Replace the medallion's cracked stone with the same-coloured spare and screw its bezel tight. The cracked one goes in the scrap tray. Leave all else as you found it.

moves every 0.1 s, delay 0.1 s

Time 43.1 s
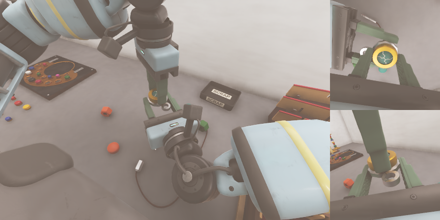C546 R491561320463500593593500537050e577521261 L493557317500600500448500586045e420523326 E528547

L500500500500448500500
L500500500500448500500
L500500500499448500500e499493498
L500500500499448500500
L500500500500448500500e499490497
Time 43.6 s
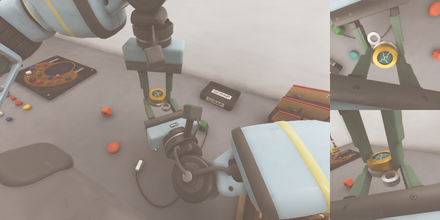C546 R491562320463500593593501537050e577521261 L493558317500600500400500506045e419520325 E528547

L500500500500448500500
L500500500499448500500
L500500500499448500500e499491497
L500500500499448500500
L500499500499448500500
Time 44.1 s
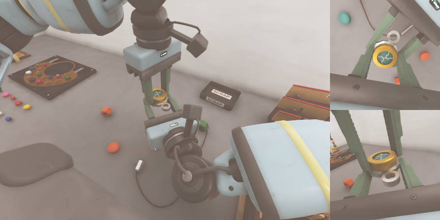C546 R491561320463501593593501537050e577521261 L493558317500600500447500415045e417514323 E528547

L500500500499448500500e500492497
L500500500499448500500
L500500499500448500500e498490496
L500500499500448500500
L500500500499448499500
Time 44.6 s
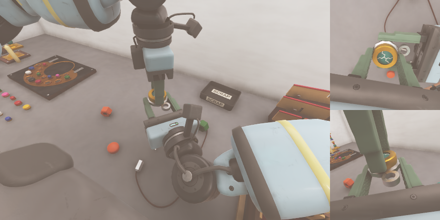C546 R491561320463500593593500537050e577521260 L493557317500600501540501408045e417509321 E528547

L500500500499448499500e500500500
L500500500499448499500
L500500500500448500500
L500500500500448500500e501502501
L500499500500448500500
